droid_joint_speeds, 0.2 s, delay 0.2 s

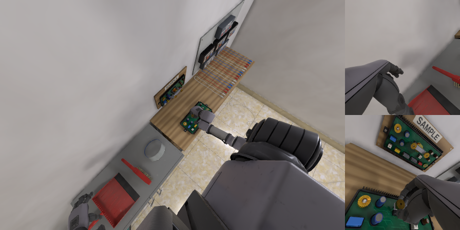R joints -26 18 90 -5 -31 38, 298 -419 898, -1 1 -100, 94 -35 -1, 16, tips 12 30 124, 22 63 125, 5 58 125, -12 41 57, -27 39 52. L joints -35 46 131 16 -51 25, 345 372 1114, 6 7 -100, -98 17 -5, 96, tips 15 12 123, 26 -105 124, 5 -106 125, -16 -106 122, -40 -102 103. Torso joints 718. Base. Camera 197 -42 1805, 24 -27 -93, -75 -66 0

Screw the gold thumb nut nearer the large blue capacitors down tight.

[0.49, -0.38, -0.30, -0.59, -1.42, 1.74, 0.99, 0.000, 0.000, 0.000, 0.000, 0.000, 0.000, 0.000, 0.000, 0.000, 0.000, 0.000, 0.000, 0.000, 0.000, 0.000, 0.01, -0.02, 0.00, 0.01, -0.01, -0.02, 0.00, 0.000, 0.000, 0.000, 0.000, 0.000, 0.000, 0.000, 0.000, 0.000, 0.000, 0.000, 0.000, 0.000, 0.000, 0.000, 0.000, 0.000, 0.000, 0.00]
